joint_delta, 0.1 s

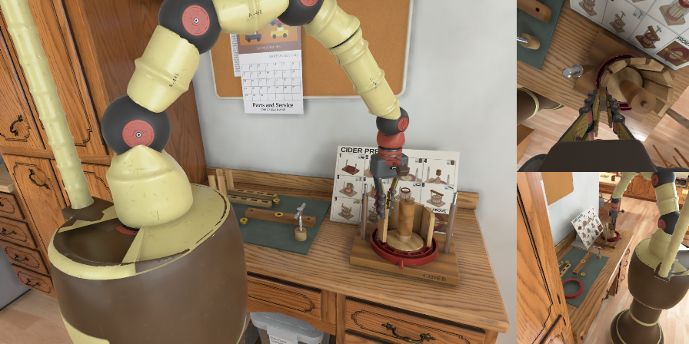R joints 36 37 34 73 1 36 -75, 552 -377 179, 0 1 -100, 62 -79 0, 11. Torso joints 415. Base. Camera -343 -541 699, 76 52 -39, 53 -84 -9

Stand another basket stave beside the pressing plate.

R500500500500500500500496 B500500500
